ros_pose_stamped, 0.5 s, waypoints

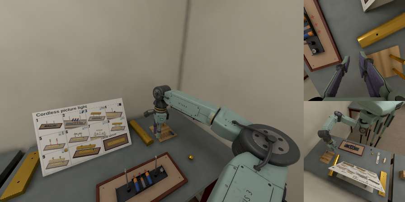R 705 9 106, -4 6 -100, 98 21 -3, 26. Base. Camera 248 7 517, 91 7 -41, 8 -100 0
pose: {position: {x: 0.7052, y: 0.0090, z: 0.1059}, orientation: {x: -0.629, y: -0.777, z: -0.011, w: 0.036}}
gripper: {position: 0.0260}
base: {forward: 0.0000, left: 0.0000, turn_left: 0.000}

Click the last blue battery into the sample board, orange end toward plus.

pose: {position: {x: 0.7843, y: -0.0561, z: 0.1025}, orientation: {x: -0.886, y: -0.463, z: 0.000, w: 0.012}}
base: {forward: 0.0000, left: -0.0001, turn_left: 0.000}
